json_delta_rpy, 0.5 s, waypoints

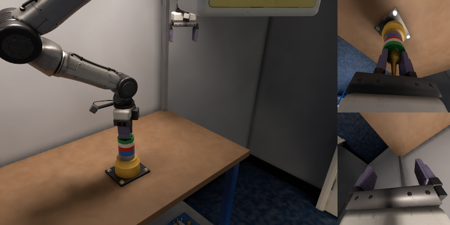R 460 18 438, 0 0 -100, 0 100 0, 94. L 170 299 174, 0 0 -100, 95 -31 0, 30. Base. Camera -655 354 647, 87 -22 -43, -24 -97 2

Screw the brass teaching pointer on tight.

{"right": {"position": {"x": -0.1, "y": 0.0, "z": 0.0}}, "left": {"position": {"x": -0.2, "y": 0.1, "z": -0.1}, "rotation": {"roll": 0.0, "pitch": 0.0, "yaw": -17.0}, "grip": 0.47}, "base": {"forward": -0.1, "left": 0.2, "turn_left": 0.0}}
